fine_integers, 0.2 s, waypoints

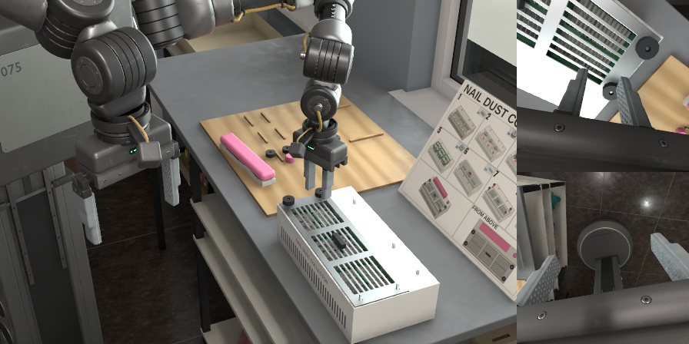R 518 -98 434, 0 0 -100, 0 -100 0, 110. L 347 440 138, 1 0 -100, -100 2 -1, 36. Base. Camera 1195 -492 988, -62 56 -54, 68 74 -1
51839,-9848,43441,31414,2,-12,11000,34684,43958,13826,-21967,22392,-98,3626,0,0,0

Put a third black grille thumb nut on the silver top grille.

51840,-9923,43431,31413,-4,-12,11000,25877,52556,12517,-26673,16596,-48,3626,0,0,-2
